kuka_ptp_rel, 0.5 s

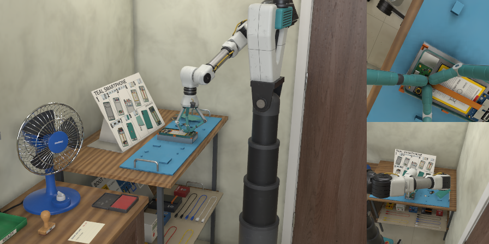R joints 65 52 -110 115 58 -60 67, 426 -200 28, -1 6 -100, 99 11 0, 4, tips 0 -7 166, 8 4 167, -9 4 167. Torso joints 546. Base. Camera -507 1681 809, 43 -84 -32, -89 -46 1

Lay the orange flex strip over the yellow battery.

PTP_REL {A1 -0.33, A2 0.02, A3 0.03, A4 -0.41, A5 0.06, A6 0.61, A7 -0.62}
GRIP(0.0)
